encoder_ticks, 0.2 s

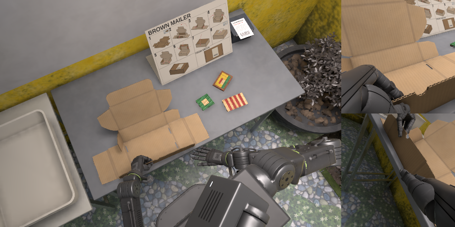R joints -40 58 -26 137 0 -38 38, 219 -181 804, -2 7 -100, 88 48 1, 25, tips 47 87 62, 22 120 82, 4 129 85, -15 121 82, -33 103 72. L joints -6 18 -23 114 38 -56 18, 387 25 834, -16 -55 -82, -96 30 -1, 0, tips 15 -32 103, 17 -41 105, 2 -41 104, -10 -41 101, -22 -40 91. Torso joints 780. Base. Camera 145 100 2050, 28 -22 -93, -62 -78 0
1597,2705,1756,3602,2043,1610,2482,25,47,87,62,22,120,82,4,129,85,-15,121,82,-33,103,72,1984,2253,1783,3340,2481,1409,2252,0,15,-32,103,17,-41,105,2,-41,104,-10,-41,101,-22,-40,91,780,0,0,2048

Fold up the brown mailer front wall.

1604,2705,1753,3600,2049,1609,2480,25,47,87,62,22,120,82,4,129,85,-15,121,82,-33,102,71,1981,2250,1780,3327,2475,1416,2249,0,19,-69,79,15,-20,92,4,-31,99,-10,-38,100,-22,-39,90,779,0,0,2048
